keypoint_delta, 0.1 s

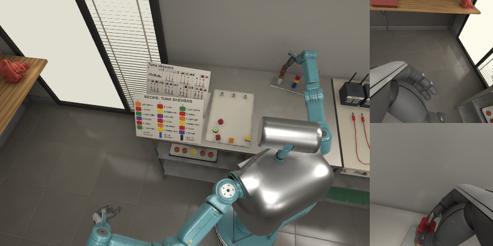R 583 1260 1190, -46 89 3, 43 19 88, 12, tips 14 29 124, 15 66 125, 7 45 63. L -367 1093 257, 41 67 62, 90 -42 -14, 36, tips 15 -21 125, 21 -72 126, 4 -72 125. Base. Camera 1433, -5 85 52, 100 6 0

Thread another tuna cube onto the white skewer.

R500498500498498496502500504t500499500i500501500m500500500 L500500500t500500500i500500500m501500500
